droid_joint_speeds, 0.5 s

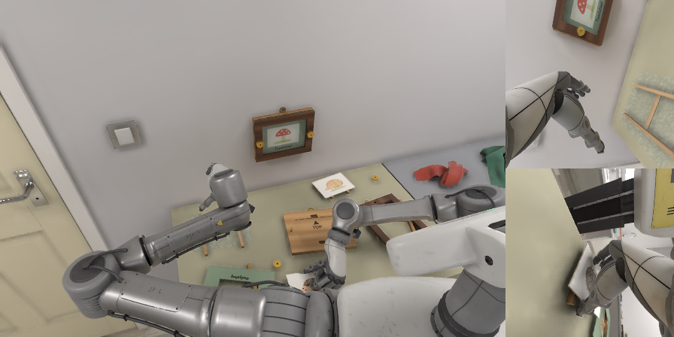R joints 73 21 -91 89 -47 63 32, 344 149 16, -19 61 -77, -97 -25 5, 63, tips 10 -3 134, 16 105 136, 7 47 77, -11 44 68. L joints 16 83 -20 140 26 -87 42, 532 467 197, 17 56 -81, -98 10 -14, 104, tips 9 10 133, 25 -112 135, 7 -113 135, -11 -113 131. Torso joints 655. Base. Camera -174 242 898, 76 10 -65, 10 -99 -4

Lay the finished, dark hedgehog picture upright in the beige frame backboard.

[0.06, 0.03, 0.04, 0.06, 0.03, 0.02, 0.06, 0.42, 0.000, 0.000, 0.000, 0.002, 0.000, -0.001, 0.000, 0.000, 0.000, 0.000, 0.000, 0.000, 0.00, 0.00, 0.00, 0.00, 0.00, 0.00, 0.00, 0.00, 0.000, 0.000, 0.000, 0.000, 0.000, 0.000, 0.000, 0.000, 0.000, 0.000, 0.000, 0.000, 0.000, 0.000, 0.000, 0.000]
